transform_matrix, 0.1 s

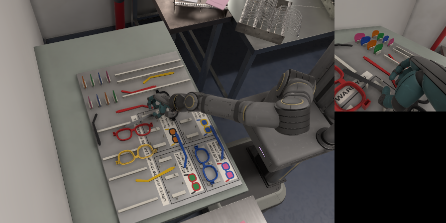R 505 -161 52, 46 4 -89, 16 -99 4, 9, tips 14 24 90, 15 55 92, 6 36 63. Base. Camera 755 419 1088, -25 -46 -85, -93 35 9
matrix: 0.873 0.162 0.461 0.505 0.164 -0.986 0.037 -0.161 0.460 0.043 -0.887 0.052; gripper: 0.009; thumb: 0.014 0.024 0.090; index: 0.015 0.055 0.092; middle: 0.006 0.036 0.063
base: 0.000 0.000 0.000

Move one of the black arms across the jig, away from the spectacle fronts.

matrix: 0.873 0.164 0.460 0.506 0.165 -0.986 0.038 -0.162 0.459 0.042 -0.887 0.048; gripper: 0.008; thumb: 0.014 0.024 0.091; index: 0.015 0.054 0.092; middle: 0.006 0.036 0.062
